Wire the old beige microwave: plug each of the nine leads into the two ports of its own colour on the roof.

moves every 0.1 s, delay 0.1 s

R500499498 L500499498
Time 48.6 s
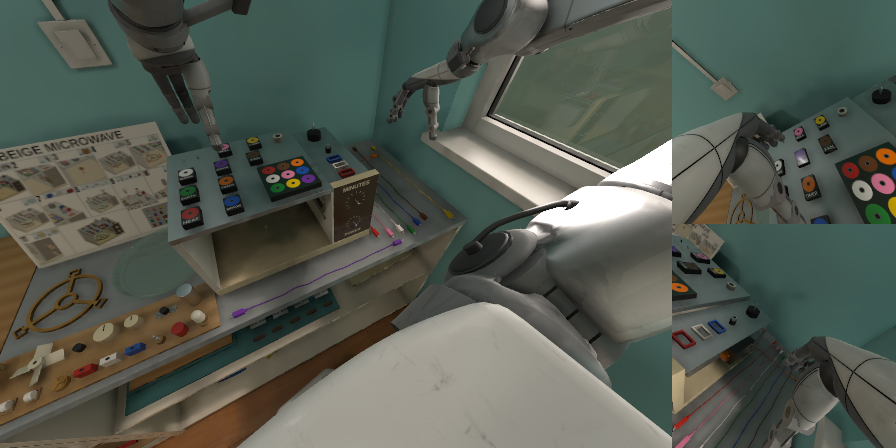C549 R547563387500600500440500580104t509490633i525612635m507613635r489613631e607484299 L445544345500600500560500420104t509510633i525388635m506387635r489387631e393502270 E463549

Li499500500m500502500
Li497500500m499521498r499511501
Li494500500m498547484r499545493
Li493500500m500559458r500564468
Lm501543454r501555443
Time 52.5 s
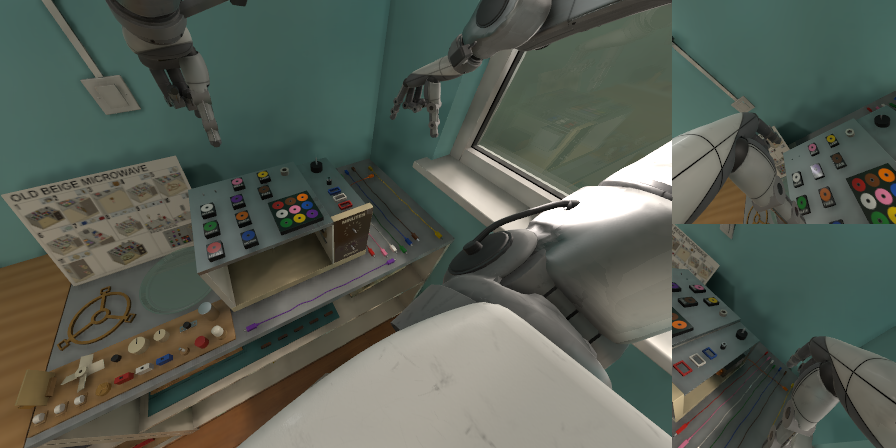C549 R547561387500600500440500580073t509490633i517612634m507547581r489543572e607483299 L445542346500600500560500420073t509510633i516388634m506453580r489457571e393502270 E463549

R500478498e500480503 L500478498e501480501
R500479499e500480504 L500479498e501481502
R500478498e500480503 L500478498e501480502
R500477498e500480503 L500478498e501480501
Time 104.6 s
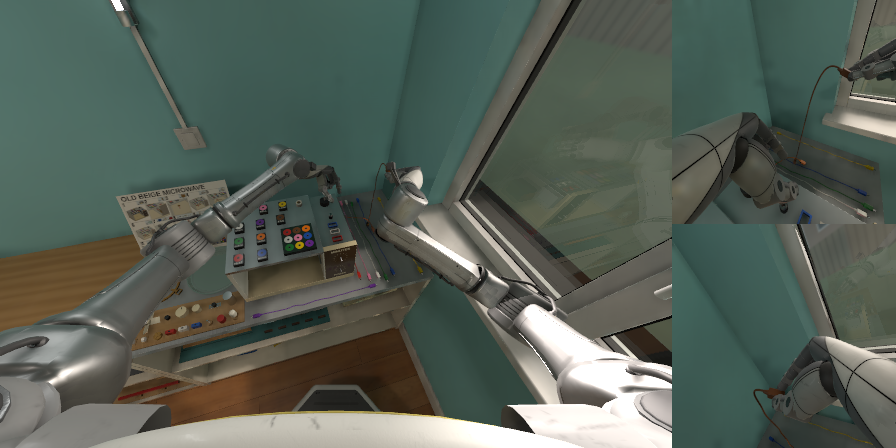C549 R544602398462546580589493546001t516538634i517560635m507549568r489547560e600616293 L501633402542587476452499412022t514476634i517423635m507453580r489456571e421597318 E500549

R486446489503493499500t499509497i501492497e500482520 L507503503
R485445488503493499500t499508498i500492497e499480521 L502500501
R484446488503493499500t499508498m500500501e497478522 L499500499501500500500
R484446489503493499500t499508498e496476523 L499499499
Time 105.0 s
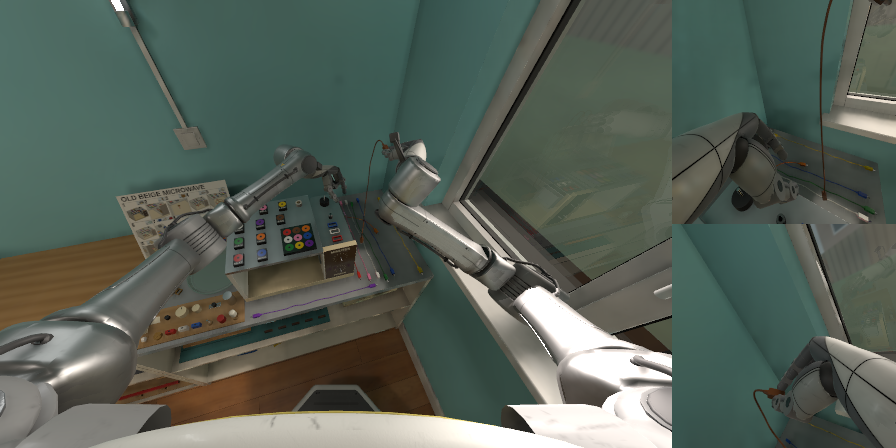C549 R537579394455543578584490554001t516537634i517561635m507549568r489547560e599608302 L504635405542587475450499413022t514476634i517423635m507453580r489456571e423596320 E500549

R484446489503493499500t499508498e495475524
R485445488503494499500t499508498r500499501e493472525
R486446488503494499500t499509498e492472524
R486448489502493499500t499509498e492471522
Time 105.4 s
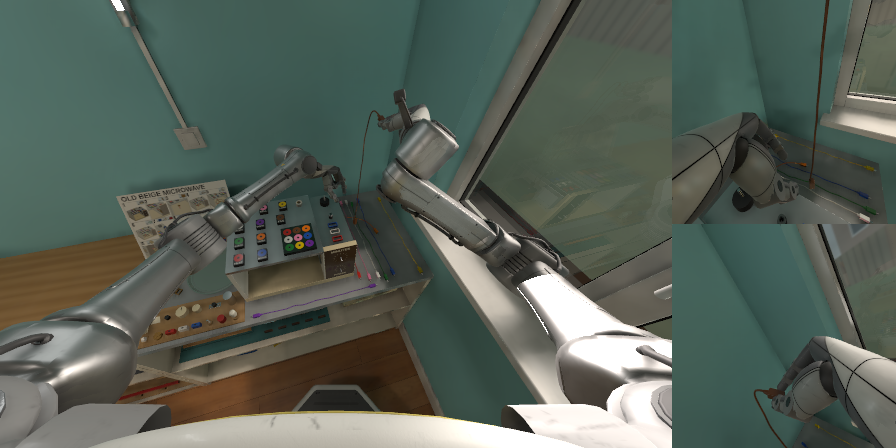C549 R531557390448541575578486561002t516537635i517561635m507549569r489546561e597596312 L504635405542587475450500413022t514476634i517423635m507453580r489456571e423596320 E500549

R487452490502494500500t499510497e492472520
R490463491502496500500t499509497
R493476494502497500500t499508497
R497488497t499508497
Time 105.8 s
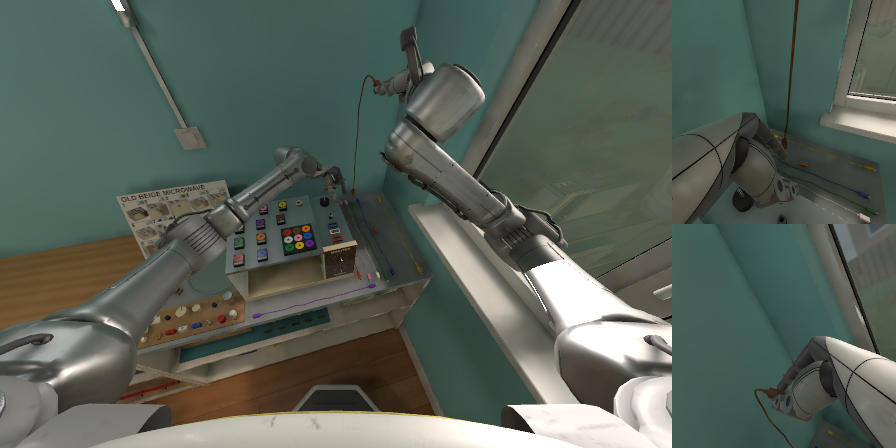C549 R526539386443539572573484566001t516537635i517561635m507549569r489546561e594587319 L504635405542587475450500413022t514476634i517423635m507453580r489456571e424596320 E500549

Rt498508498
R500499498t498508498
Rt498508498
Rt498509498
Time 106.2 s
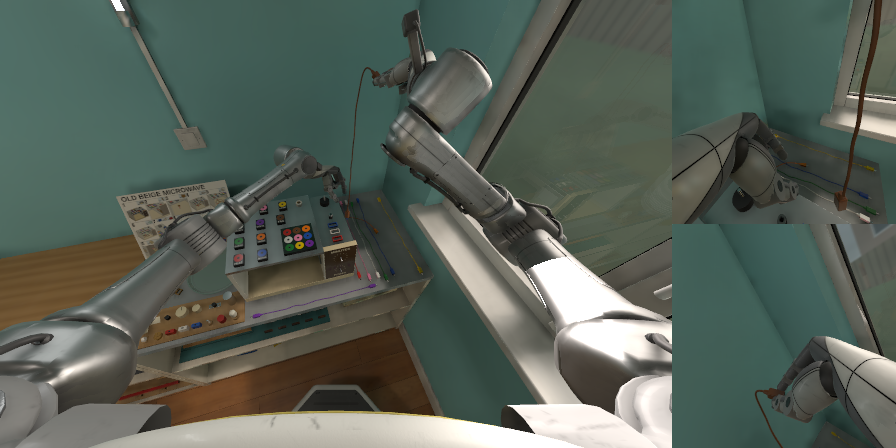C549 R526537386442539572573484567002t516537635i517561635m507549569r489546561e594587319 L504635405542587475450500413022t514476634i517423635m507453580r489456571e423596320 E500549

Rt498509498
Rt498509498
R498499498t498509497
Rt498509497
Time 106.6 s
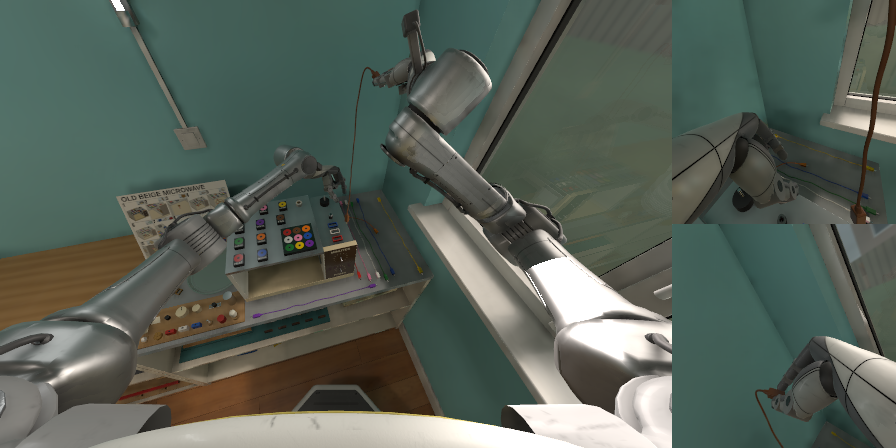C549 R525537386442539572573484567002t516537635i517561635m507549569r489546561e593587319 L504635405542587476450500413022t514476634i517423635m507453580r489456571e423596320 E500549

Rt498508497
Rt498508497
Rt498508498
Rt498509498
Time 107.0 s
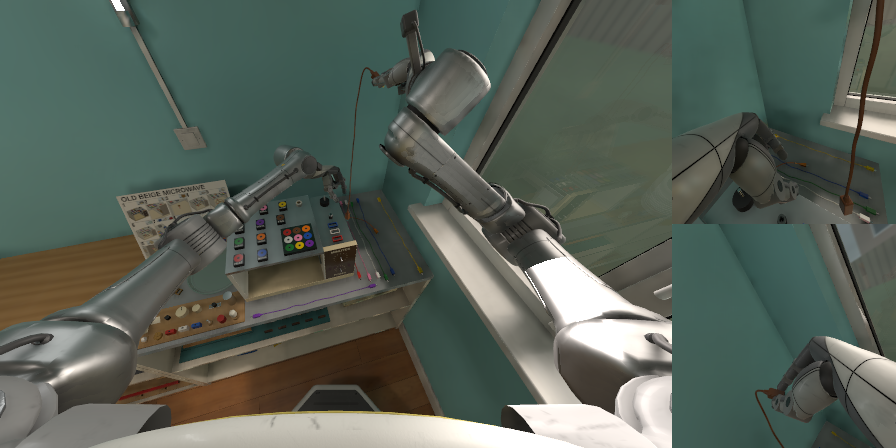C549 R525537386442539572573484567002t516537634i517561635m507549569r489546561e593587319 L504635405542587476450500413022t514476634i517423635m507453580r489456571e423596320 E500549

Rt498509498
Rt498509497
Rt498509497
Rt498508497
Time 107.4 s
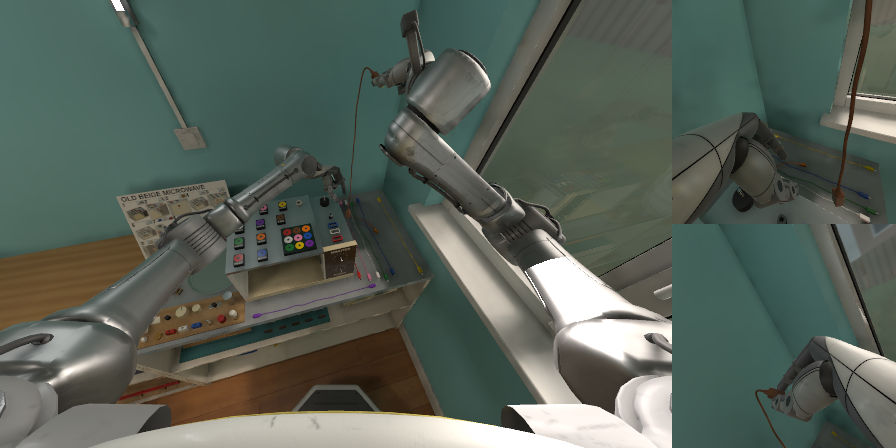C549 R525537386442539572573484567001t516537635i517561635m507549569r489546561e593587319 L504635405542587476450500413022t514476634i517423635m507453580r489456571e423596320 E500549

Rt498508498
Rt498508498
Rt498509498
Rt498509497
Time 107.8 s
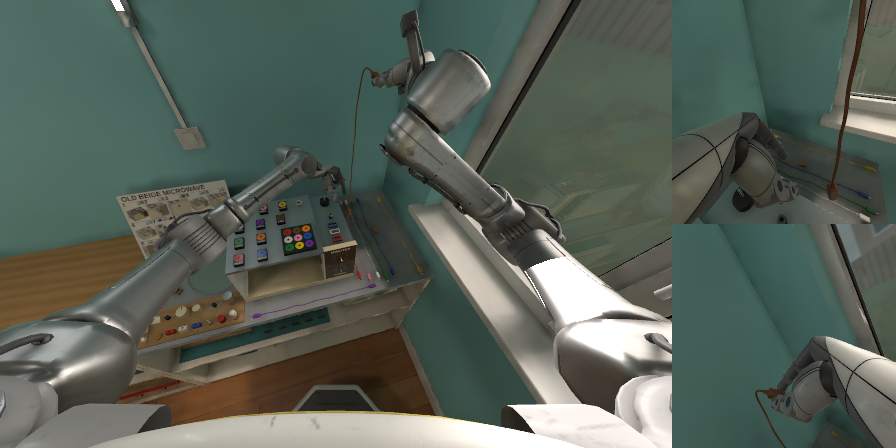C549 R525537386442539572573484567002t516537635i517561635m507549569r489546561e593587319 L504635405542587476450500413022t514476634i517423635m507453580r489456571e423596320 E500549

Rt498509497
Rt498509497
Rt498508498
Rt497508498
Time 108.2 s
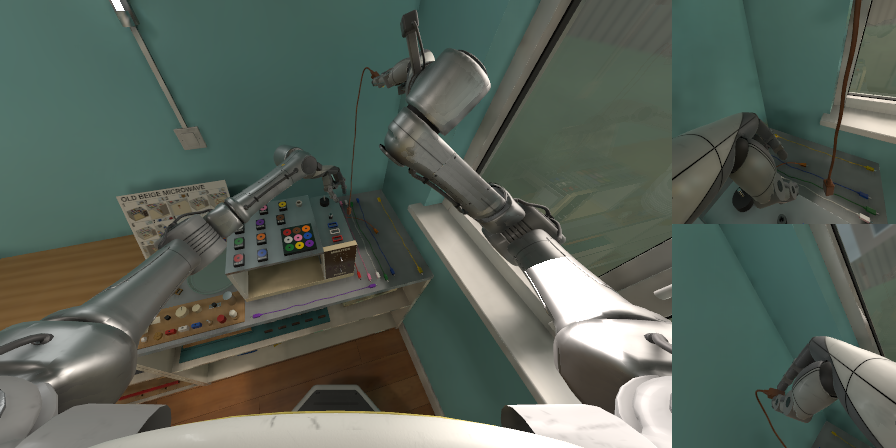C549 R525537386442539572573484567001t516537634i517561635m507549569r489546561e593587319 L504635405542587476450500413022t514476634i517423635m507453580r489456571e423596320 E500549

Rt497508498
Rt497509497
Rt497509497
Rt497509497
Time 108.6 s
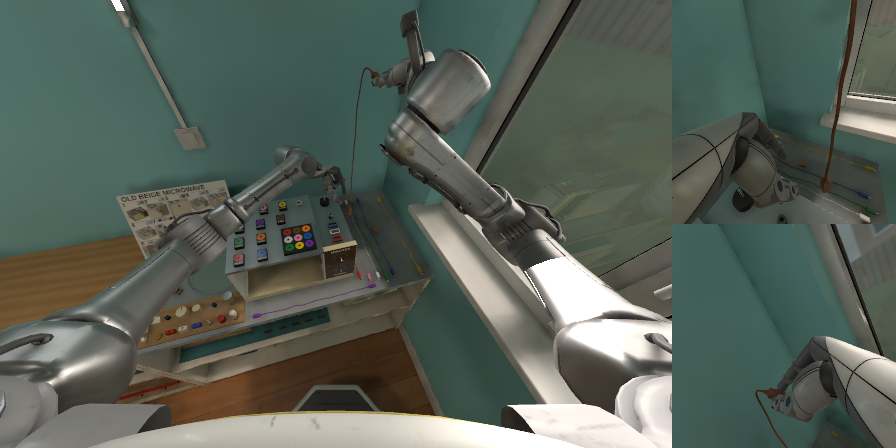C549 R525537386442539572573484567002t516537635i517561635m507549569r489546561e593587319 L504635405542587476450500413022t514476634i517423635m507453580r489456571e423596320 E500549

Rt497509498
Rt497509498
Rt497509498
Rt497509497
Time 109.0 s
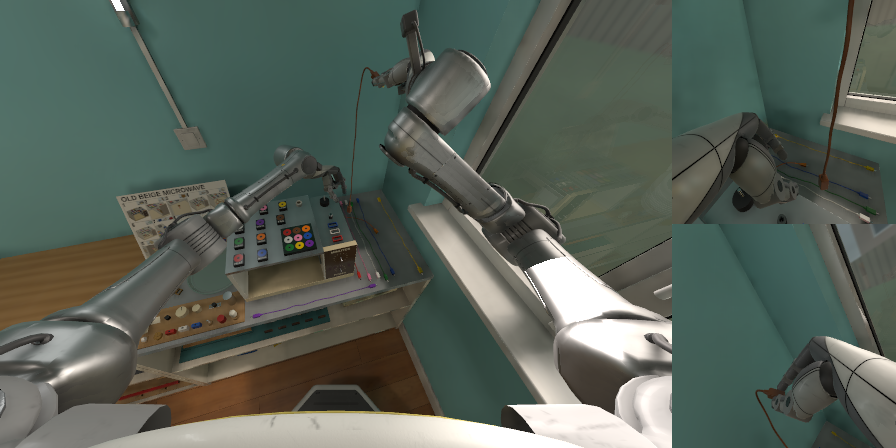C549 R525537386442539572573484567002t516537635i517561635m507549569r489546561e593587319 L504635405542587476450500413022t514476634i517423635m507453580r489456571e423596320 E500549

Rt497509497
Rt497509497
Rt497508497
Rt497509497
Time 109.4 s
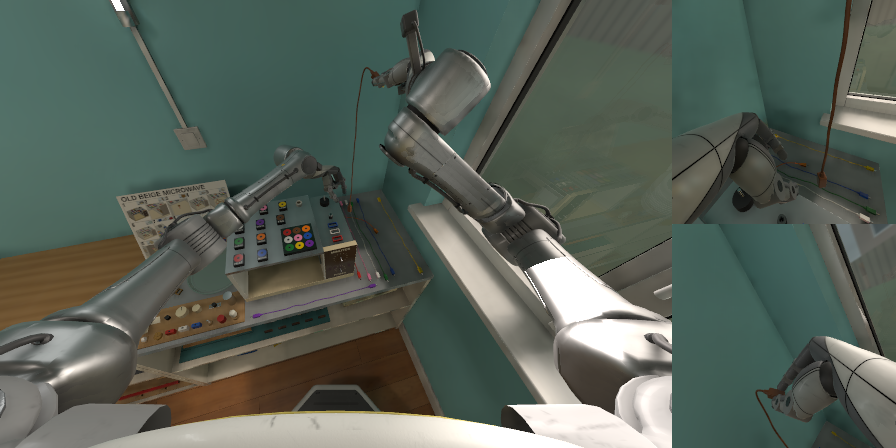C549 R525537386442539572573484567001t516537635i517561635m507549569r489546561e593587319 L504635405542587476450500413022t514476634i517423635m507453580r489456571e423596320 E500549

Rt497509497
Rt497509498
Rt497509498
Rt497509498
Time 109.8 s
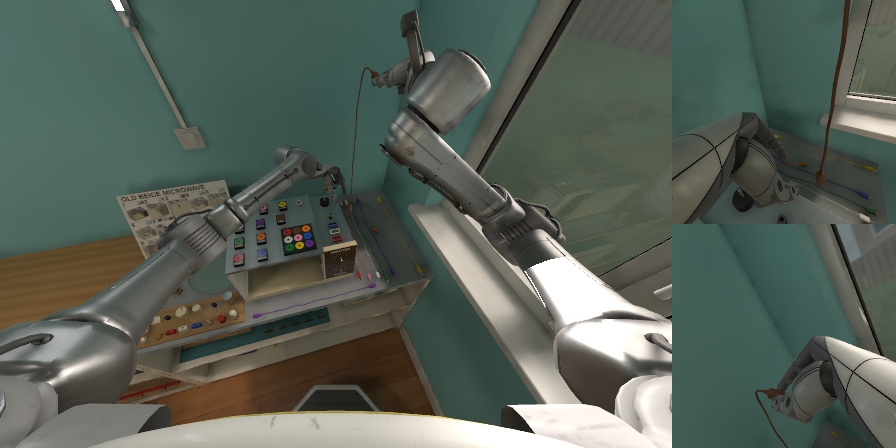C549 R525537386442539572573484567002t516537635i517561635m507549569r489546561e593587319 L504635405542587476450500413022t514476634i517423635m507453580r489456571e423596320 E500549

Rt497509497
Rt497509497
Rt497509497
Rt497509497
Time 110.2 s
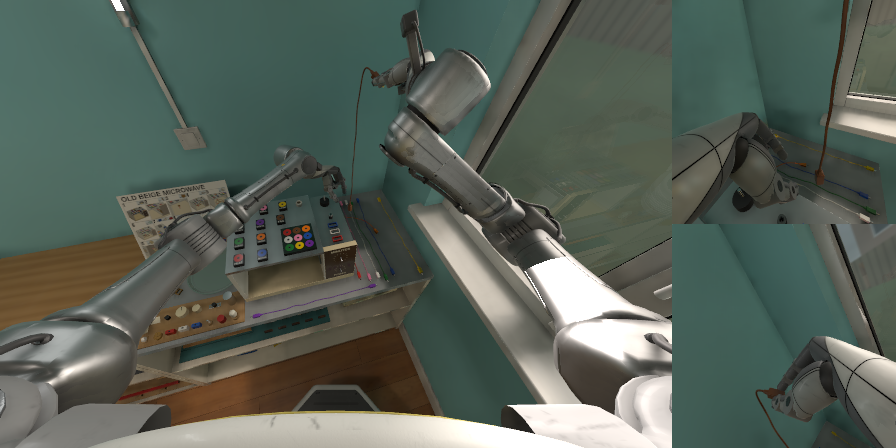C549 R525537386442539572573484567001t516537635i517561635m507549569r489546561e593587319 L504635405542587476450500413022t514476634i517423635m507453580r489456571e423596320 E500549

Rt497509497
Rt497509497
Rt497509498 Lt500498500
Rt497509498 L502500496500501500500
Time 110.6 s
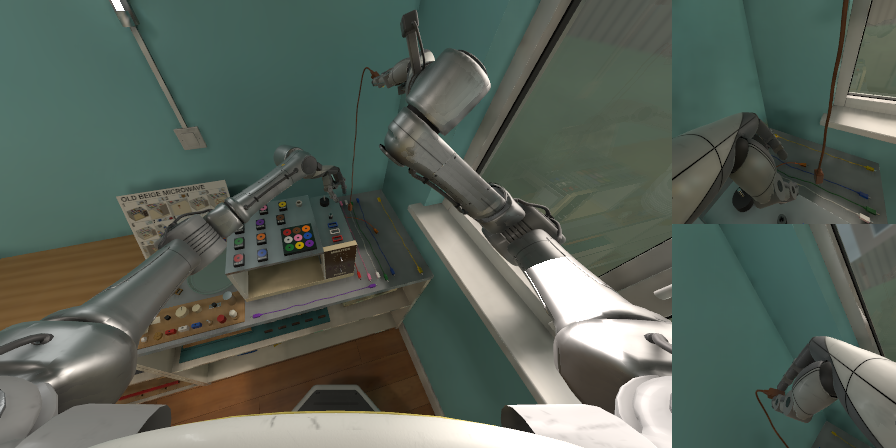C549 R525537386442539572573484567001t516537634i517561635m507549569r489546561e593587319 L504635405542587476450500413022t514476634i517423635m507453580r489456571e423596320 E500549

Rt497509498 L505502493500504499500t501489498i501509498m500500499r500500499
Rt497509497 L509505489499507498500t500498500i499501500m500500501r500500501
Rt497509497 L513508485498509498500t500494499i500504499m500500501r501500500
Rt497509497 L515508484499509498500t501486496i501512497m500500498r500500498
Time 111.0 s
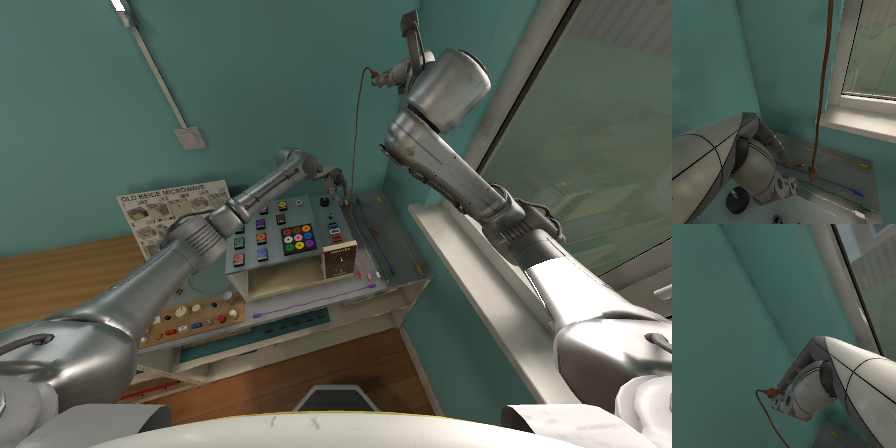C549 R525537386442539572573484567001t516537635i517561635m507549569r489546561e593587319 L507637402542586472444500417014t515470634i517427635m507453580r489457571e426597320 E500549

Rt497509497 L514506485499507498500t500503500i500500501m500499500r500501500
Rt497509497 L511503488499504499500m500500501r500500501
Rt497509497 L507500492i499492502m500500502
Rt497509498 L503499495
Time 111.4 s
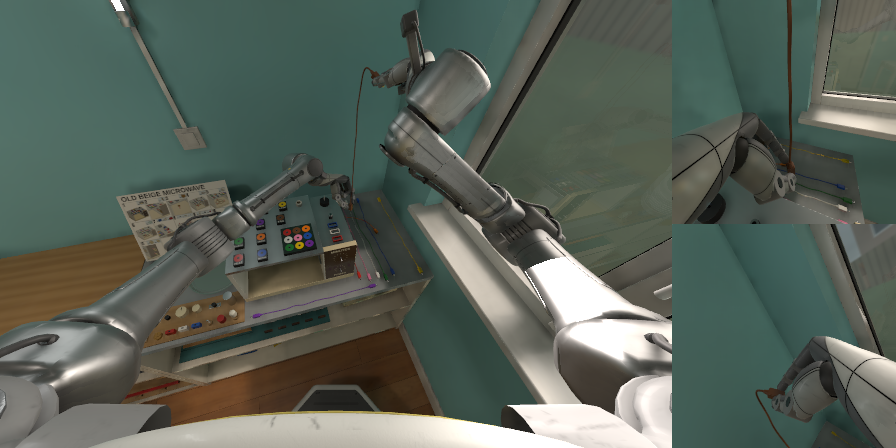C549 R525537386442539572573484567001t516537634i517561635m507549569r489546561e593587319 L512639396541585467437500422014t515471634i517428636m507453580r489457571e428598319 E500549

Rt497509498 L501499497
Rt497509498
Rt497509497
Rt497509497
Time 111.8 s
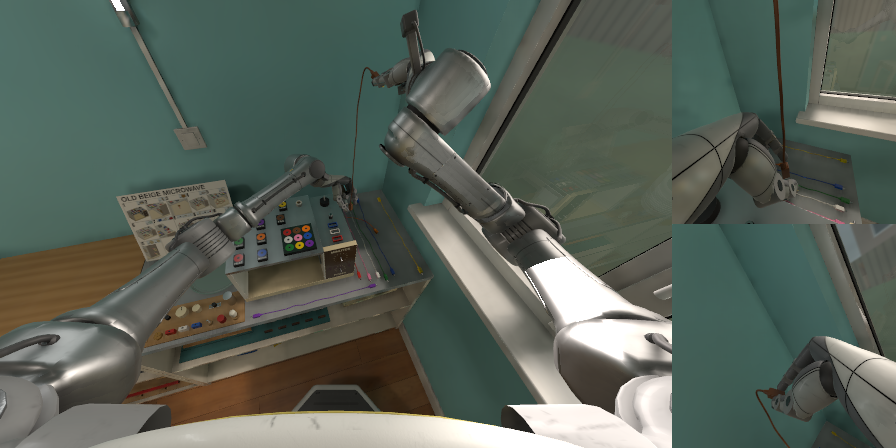C549 R525537386442539572573484567002t516537635i517561635m507549569r489546561e593587319 L513639396540585467437500422017t515473634i517426635m507453581r490457572e428598319 E500549

Rt497509497 L500498500t501497500i500503500
Rt497509497 L501498502500500501500t501496500i500505500
Rt497509497 L501499502t501496500
Rt497509497 Lt501497500i500505500
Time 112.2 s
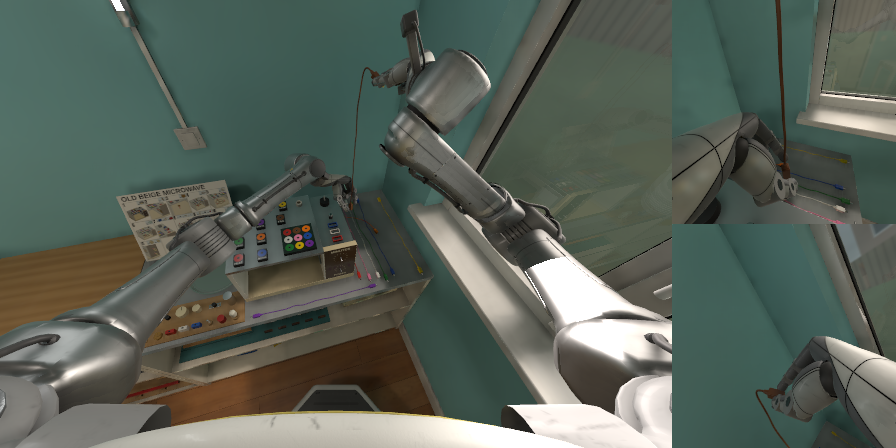C549 R525537386442539572573484567001t516537635i517561635m507549569r489546561e593587319 L514639397540585467437499422013t515470634i517430636m507453581r490457572e429597320 E500549

Rt497509498 Lt500497500i500505500
Rt497509498 Li500505500
Rt497509498 Lt500497500i500505500
Rt497509497 Lt500497500i500505500
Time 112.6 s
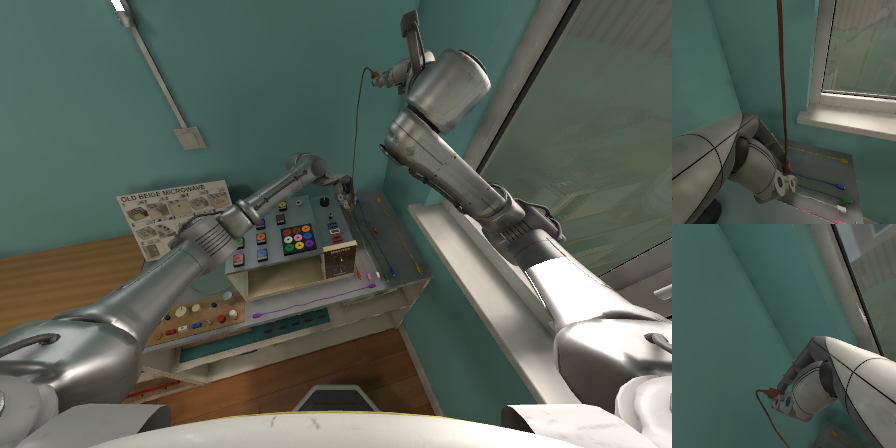C549 R525537386442539572573484567002t516537635i517561635m507549569r489546561e593587319 L514639397540585467437499422007t516467634i517435636m507453581r490457572e429597320 E500549

Rt497509497 Lt500497500
Rt497509497 Lt500497501
Rt497509497 Lt500501500
Rt497509497 Lt501489496i502513495m500500498r500500498
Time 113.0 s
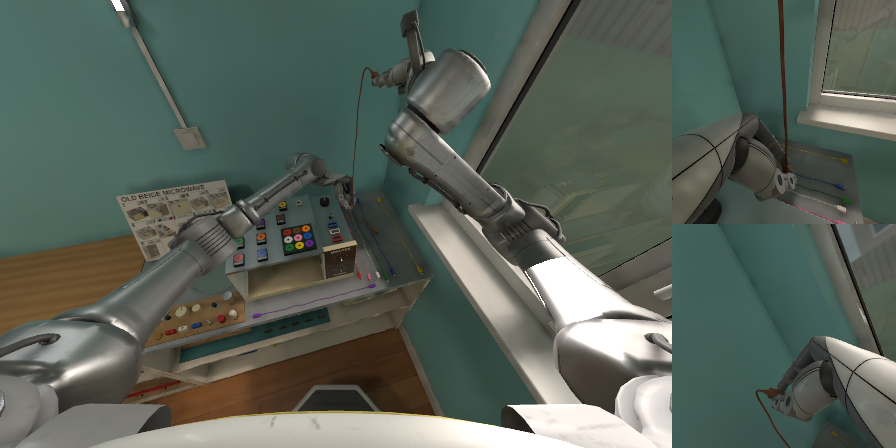C549 R525537386442539572573484567001t516537635i517561635m507549569r489546561e593587319 L513639397540585467437499422003t516465635i517438636m507453581r490457572e429597320 E500549

Rt497509497 Lt502478491i504524489m500500496r500500497
Rt497509497 Lt503470487i506530485r500500497
Rt497509498 Lt503471488i505528486m500500497r500500497
Rt497509498 Lt503472488m500500497r500500497
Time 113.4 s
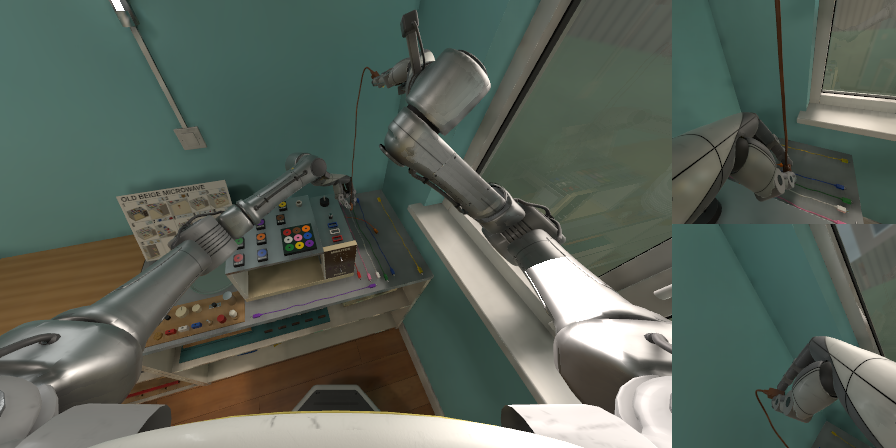C549 R525537386442539572573484567001t516537634i517561635m507549569r489546561e593587319 L513639397540585467437499422000t516463633i519441635m507453577r490456569e429597320 E500549

Rt497509498 Lt503472488m500500497r500500497
Rt497509497 Lt503472488m500500497r500500497
Rt497509497 Lt503472488m500500497r500500497
R499503496t497509497 L496497497t503472488m500500497r500499497
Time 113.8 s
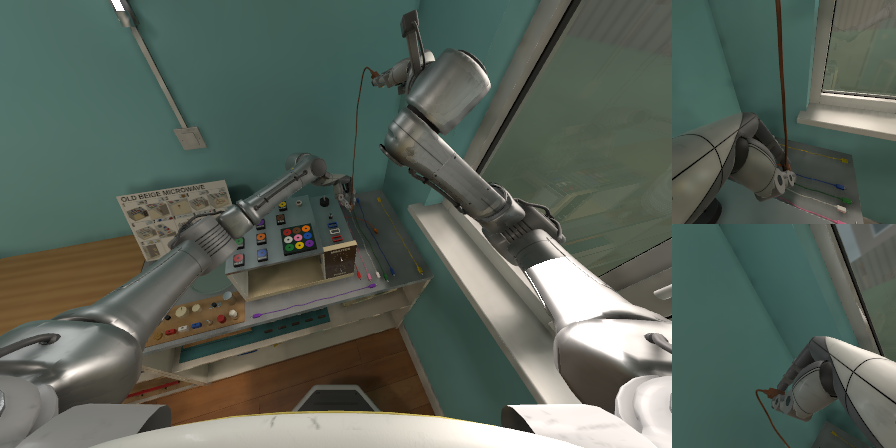C549 R525537386442539572573484567001t516537635i517561635m507549569r489546561e593587319 L513639397540585467437499422000t516463633i518441635m507453574r490456565e429597320 E500549

R498509492500501501500t497509497 L492494496t503472488m500500497r500499497
R496520485500502502500t497509497 L483489494500498500500t503472488m500500497
R494530478500503503500t497509497e499526486 L474485491500497500500t503472488m500500497r499499498
R493538473500504503500t497510497e499532481 L469482489500497501500t503472488m500499498
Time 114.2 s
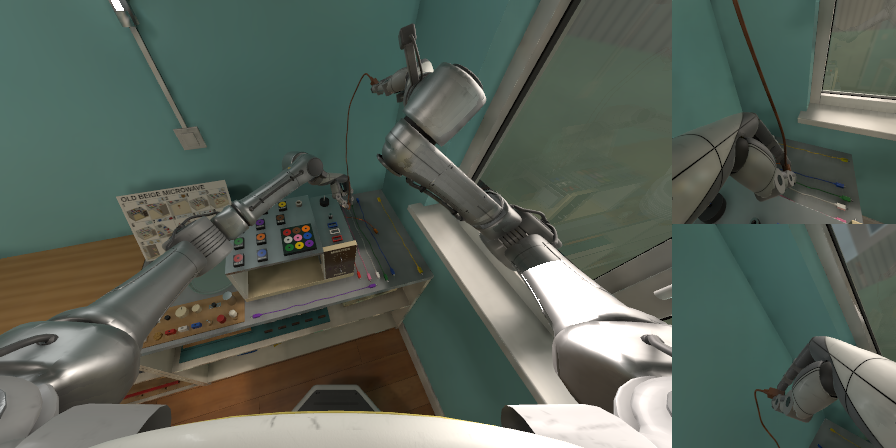C549 R524544382443538573574486566001t516537634i517561635m507549569r489546561e592594315 L508637395540586467438499421000t516463633i518441635m507452570r490455562e421598318 E500549

R492541470501504504500t497511497i502490497r500501499e496535478 L468480489500497501500t503472488m500499498r500498499
R492544470501504504500t497513496i502488496m500500499e495537475 L467481489500497500500t503472488
R493545470500505504500t498515495i503486495e495536473 L467483489501497500500t503472488
R493544470500505504500t498516494i503485494e495534471 L467488489501498501500t503472488
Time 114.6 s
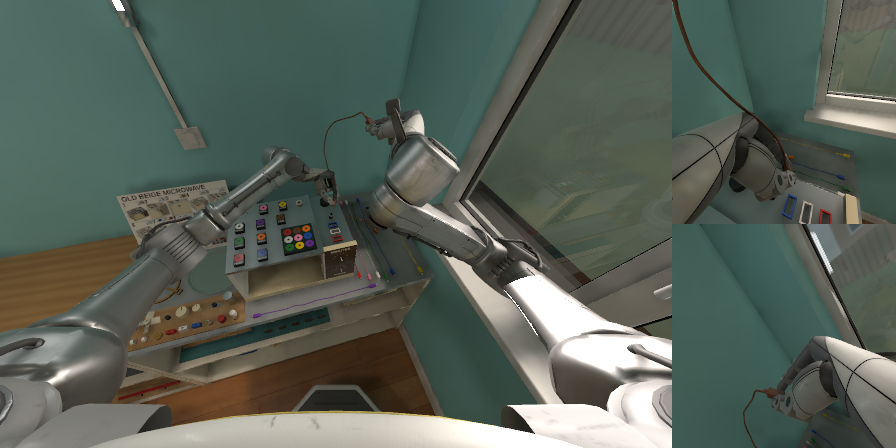C549 R522561370446533577579489560001t516537634i518561635m507549568r489547561e591609306 L495629392541586470442499418000t516463633i518441635m507451568r489453560e408598313 E500549

R493544470500504505500t498518493i502483493e493537466 L467495489500498501500t503472488
R493544470500504505500t498517494e486544457 L468500489500497500500t503472488
R493545470500504504500t498517494 L468502489500497500500t503472488
R493544471500504504500t498518494e487538448 L468502489500497501500t503472488
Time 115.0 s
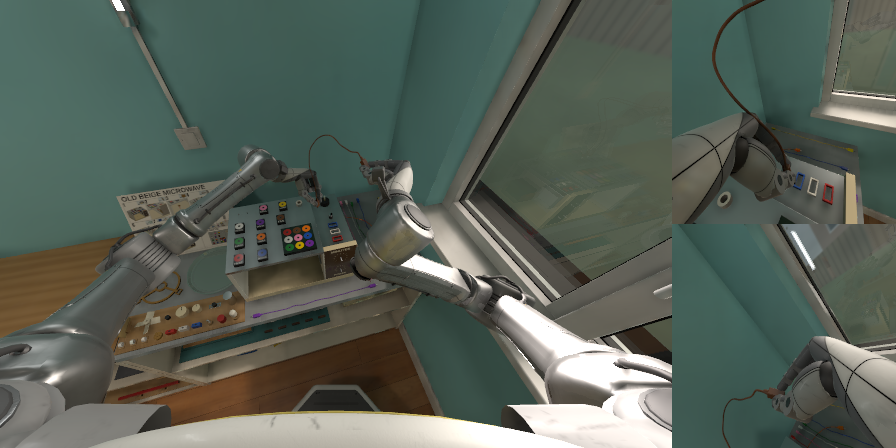C549 R519580358449529581583495555000t516538634i517560635m507549568r489547560e586626289 L481627387542587473446500416000t516463633i518441635m507451568r489453560e396599306 E500549

R493544472500504504500t498518494e488534446 L469503490500497501500t503472488
R490544477498504502500t498518494e491525456 L475503491t503472488
R487544484496502500500t498515495i503486495e493514470 L483502494500499500500t503472488
R485545493493501498500t497510497i502491497e492509482 L491501497500499500500t503472488
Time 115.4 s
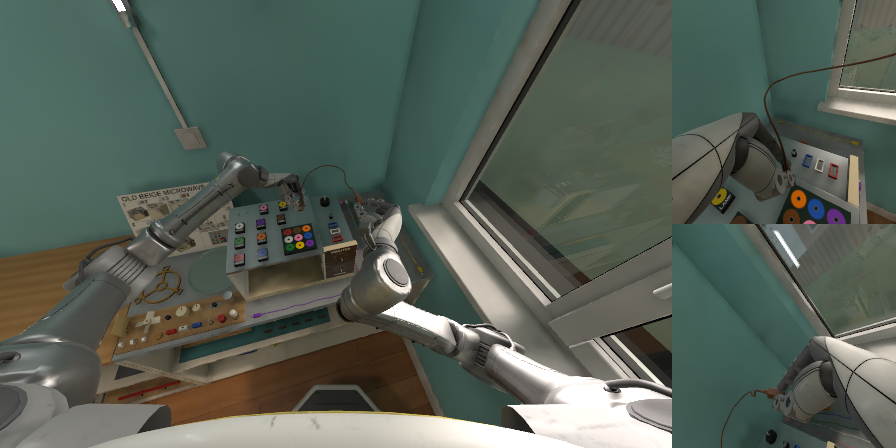C549 R516599348452529583586499550001t516538634i517560635m507549568r489547560e582637270 L469629384542587475449500414000t516463633i518441635m507451568r489453560e389600301 E500549

R482546499491501496500t497508498i501493498e488507490 Lt503472488
R480545502490500494500t497509497i501492497e485505496 Lt503472488
R481542502489499494500t497511497i501490497e485504498 Lt503472488
R484534500491499495500t498513496i502488496e487503499 Lt503472488
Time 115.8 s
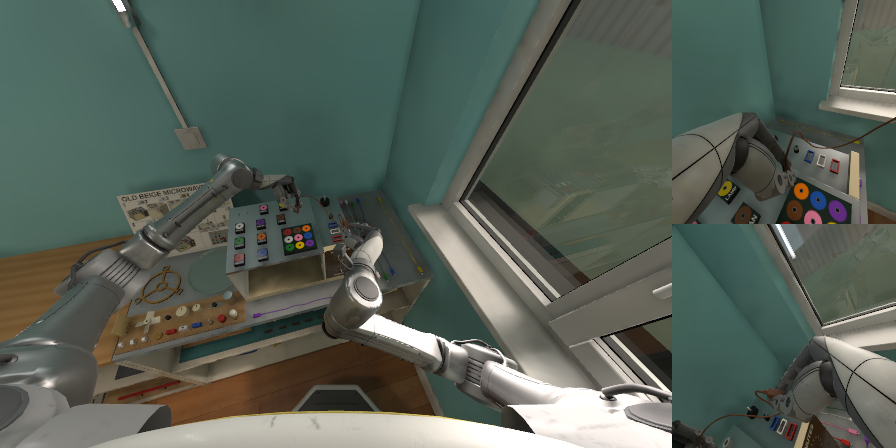C549 R507619348455542579587499549001t516537634i518561635m507549568r489547560e577640266 L468629384542587475450500414000t516463633i518441635m507451568r489453560e388600300 E500549

R490523499494500497500t498515495i502486495e491501500 Lt503472488
R495513499t498516495i503485494 Lt503472488
R499505499498500499500t497511497i501490496 L501499498t503472488
R501500499t497508497i501493497 Lt503472488
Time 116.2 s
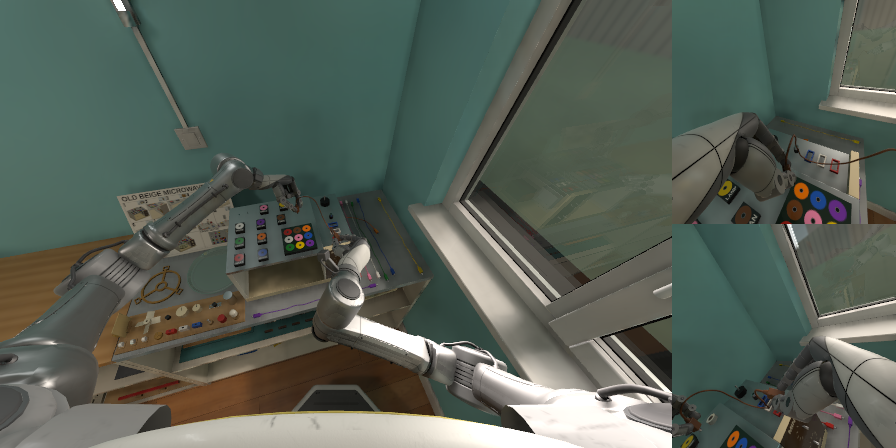C549 R503629348457550576587500549001t516538634i518560635m507549568r489547560e574640266 L468629384542587475450500414000t516463633i518441635m507451568r489453560e388600300 E500549

Rt497508497m500500501 Lt503472488
Rt497508498 Lt503472488
Rt497508498 Lt503472488
R502499499t497509498 Lt503472488
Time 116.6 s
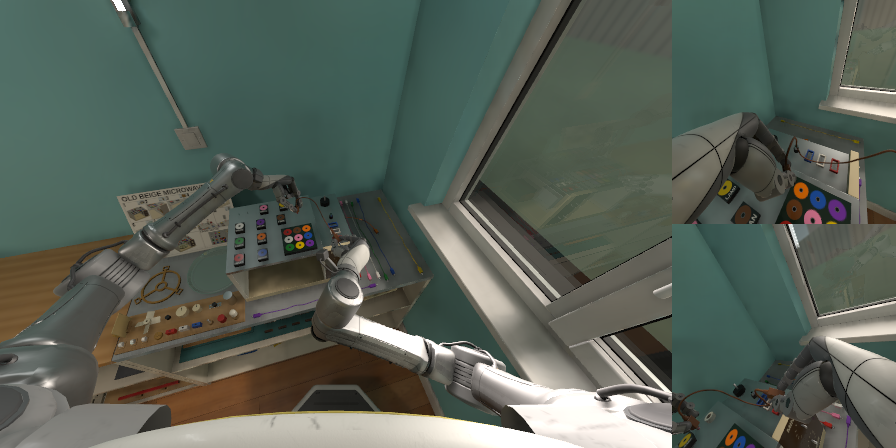C549 R503629348457551575587500550002t516537634i518561635m507549568r489547560e574640266 L468629384542587475450500414000t516463633i518441635m507451568r489453560e388600300 E500549

R503499500t497509497r500499501 L503499499t503472488
Rt497509497 Lt503472488
R502499499t497509497 Lt503472488
Rt497508498 Lt503472488
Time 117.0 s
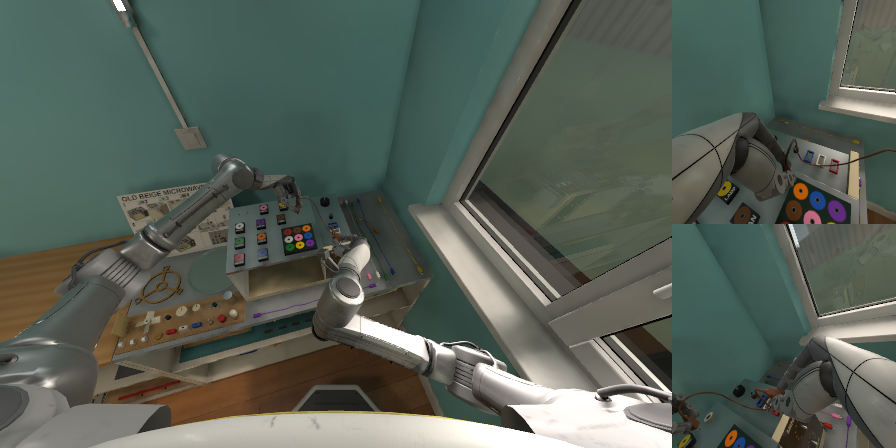C549 R504629348457550575587500550001t516537634i518561635m507549568r489546561e574640266 L468629384542587475450500414000t516463633i518441635m507451568r489453560e389600300 E500549

Rt497508498 Lt503472488
Rt497508498 Lt503472488
Rt497509497 Lt503472488
R501499499t497509497 L501499498t503472488
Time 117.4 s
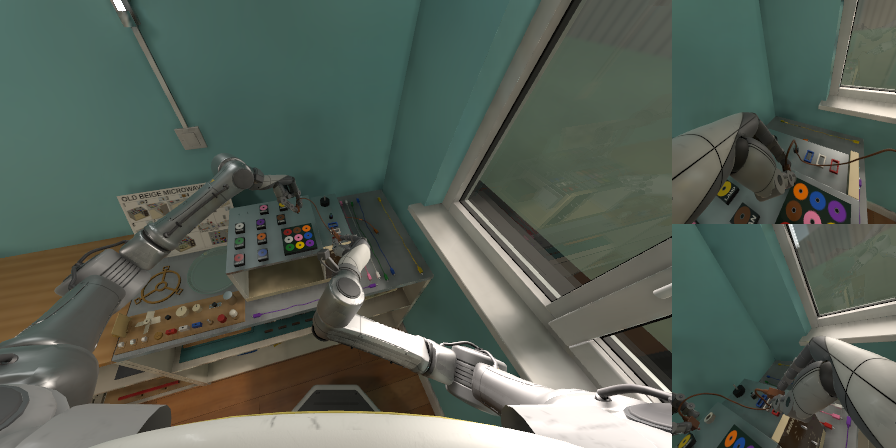C549 R504629348457550575587500550002t516537635i518561635m507549568r489546561e574640266 L468629384542587475450500414000t516463633i518441635m507451568r489453560e389600300 E500549

Rt497509497 L500502496501500501500t503472488
Rt497508498 L498507493502500501500t503472488
Rt497508498 L496514489503500500500t503472488
Rt497508498 L495519488503500500500t503472488
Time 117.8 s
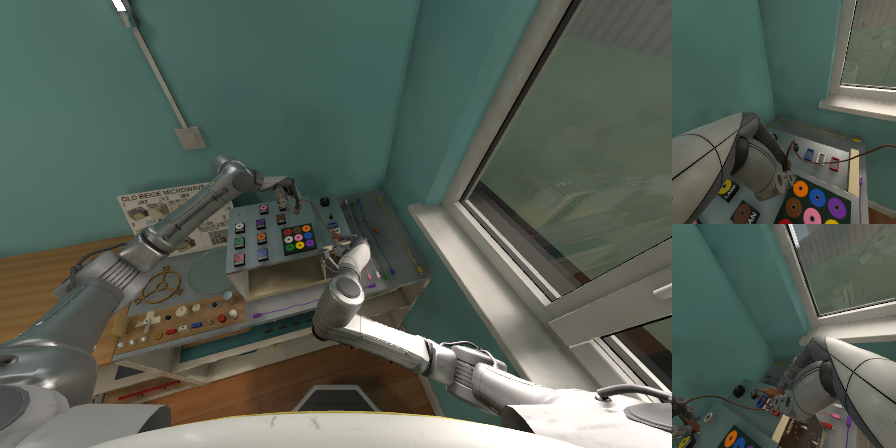C549 R504629348457550575587500550002t516537634i518561635m507549568r489546561e574640266 L467631382541588477450501414000t516463633i518441635m507451568r489453560e387602297 E500549

Rt497509497 L496524490503500500500t503472488
Rt497509497 L499525493t503472488
Rt497509497 L501522496t503472488
Rt497508498 L501517498t503472488
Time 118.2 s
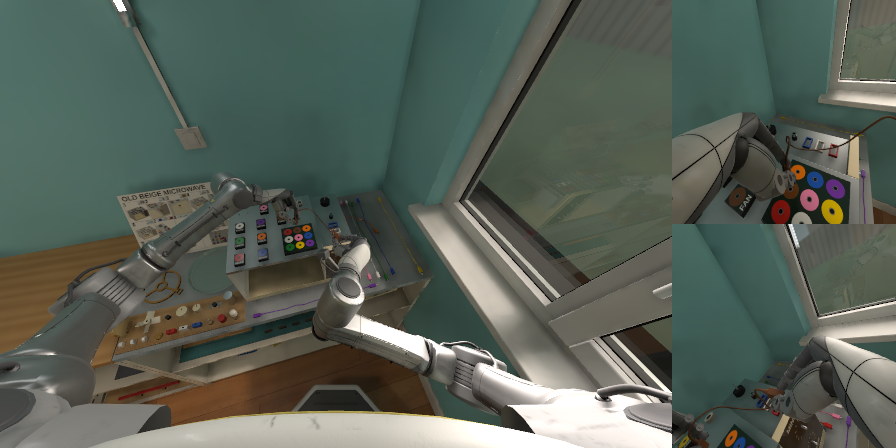C549 R504628348457550575587500550001t516537634i518561635m507549568r489546561e574640266 L466642379542589480450504414000t516463633i518441635m507451568r489453560e387607292 E500549

Rt497508498 L501512499t503472488
Rt497508498 L501509499t503472488
Rt497509497 L500505498t503472488
Rt497509497 L500505498t503472488
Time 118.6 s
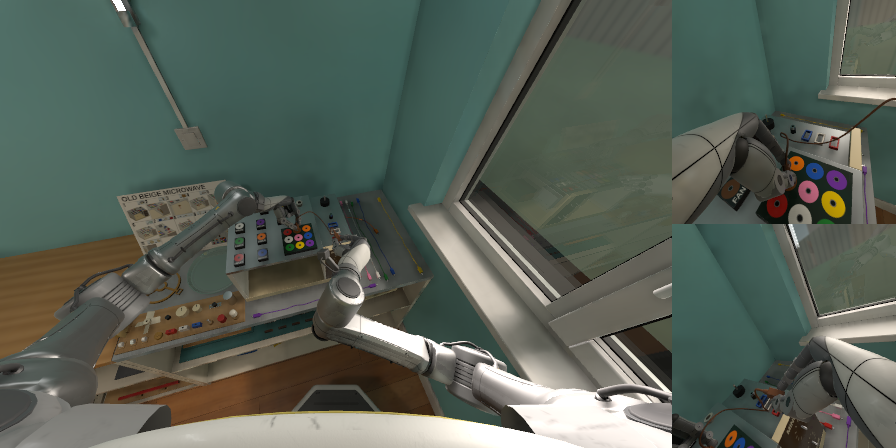C549 R504628348457550575587500550002t516537635i518561635m507549568r489546561e574640266 L466647379542589480450504414000t516463633i518441635m507451568r489453560e388609291 E500549

Rt497509497 Lt503472488
Rt497508498 Lt503472488
Rt497508498 Lt503472488
Rt497508498 Lt503473488
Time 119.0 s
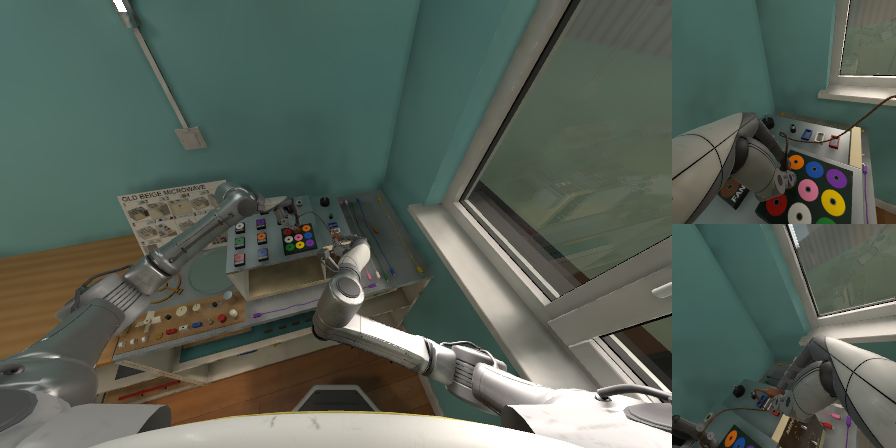C549 R504629349457550575587500550002t516537634i518561635m507549568r489546561e574640267 L466647379542589480450504414000t516462633i518441635m507451568r489453560e388609292 E500549

Rt497509497 L500503499t503473488
Rt497509497 L500506498t503473489
Rt497509497 L500508498t503473489
Rt497508498 L500510497500500501500t503473489
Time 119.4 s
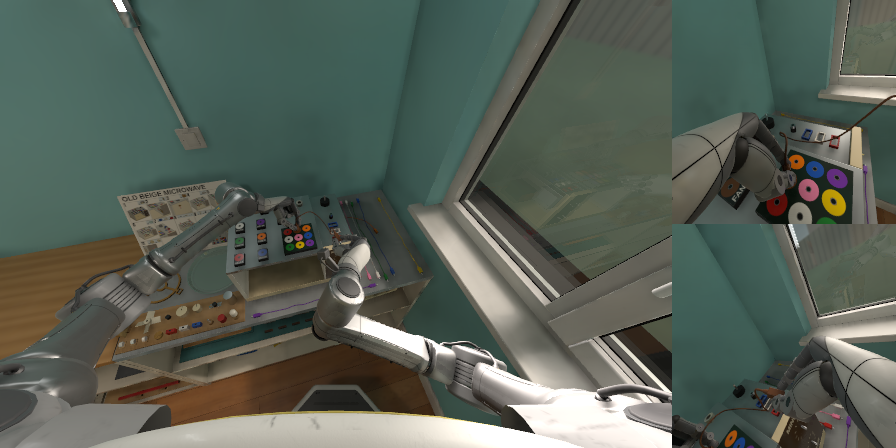C549 R504628349457550575587500550001t516537634i518561635m507549568r489546561e574640267 L465648379542589480450504414000t517462633i518441635m507451568r489453560e388609291 E500549

Rt497508498 L500510497t503473489
Rt497508498 Lt503473489
Rt497509497 L501508498t503473489i506529485
Rt497509497 L501505499t503473489
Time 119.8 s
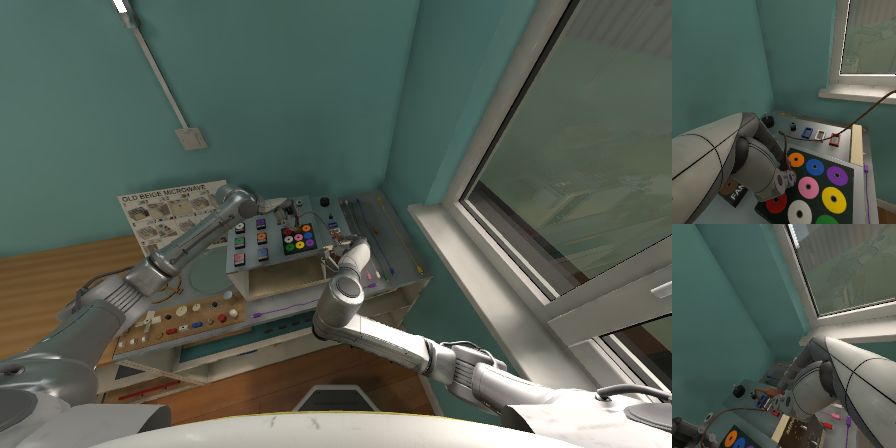C549 R504628349457550575587500550002t516537635i518561635m507549568r489546561e574640267 L465649380542589481450505414000t517462633i518441635m507451568r489453560e388609292 E500549

Rt497509497 L501502499t503473489
Rt497508498 L501502499t503473488
Rt497508498 L501502499t503473488
Rt497508498 Lt503472489
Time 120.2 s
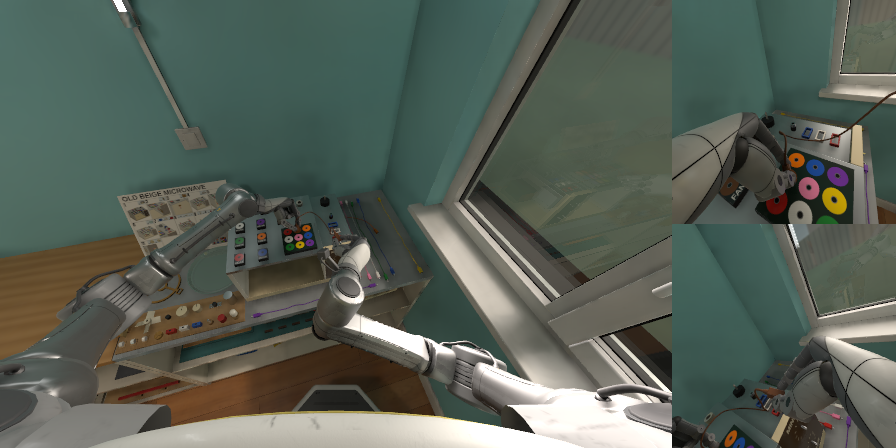C549 R504629349457550575587500550002t516537635i518561635m507549568r489546561e574640267 L465648380542589480450504414000t516463633i518441635m507451568r489453560e388609291 E500549

Rt497509497 Lt503472489
Rt497509497 L501501499t503472489
Rt497509497 L501498499t503472488
Rt497508497 L501496499t503472488
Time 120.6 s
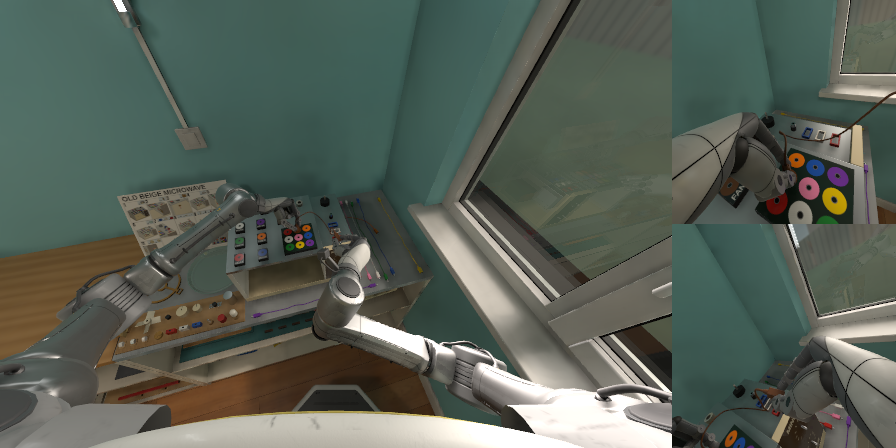C549 R504628349457550575587500550001t516537634i518561635m507549568r489546561e574640267 L465648380541589480450504414000t516463633i518441635m507451568r489453560e388609292 E500549

Rt497508498 L501496499t503472488
Rt497509498 Lt503472488
Rt497509498 Lt503472488
Rt497509497i501493498 Lt503472488
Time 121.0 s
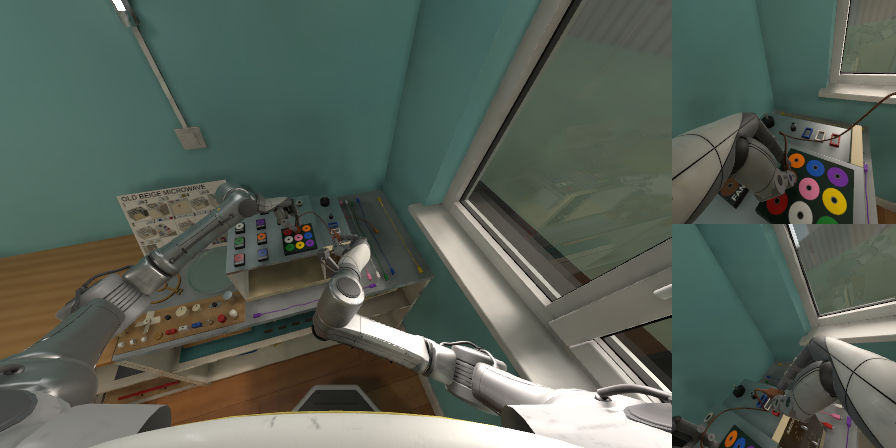C549 R504628348457551575587500550001t516537635i518561635m507549568r489546561e574640266 L466648379541589480450504414000t516463633i518441635m507451568r489453560e388609291 E500549

Rt497509497 Lt502480493i504520491
Rt497509497 L501497499t500494498i501506498
Rt497508497i501492497 L501498499t500501500i500499500
Rt497508497
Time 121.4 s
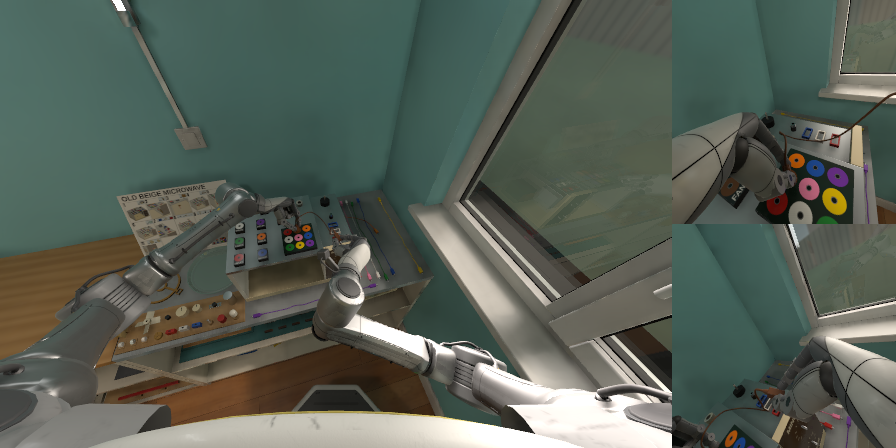C549 R504628348457550575587500550001t516538634i518562635m507549568r489546561e574640266 L466648379541589480450504414002t516464634i517440635m507451568r489453560e388609291 E500549

Rt497508498 L501499499i500499500
Rt497508498 Lt500500499
Rt497509498 L501499498t500502500i500497500
Rt497509497i501493498 L501493498t499507500i499490500m500500502r500502503
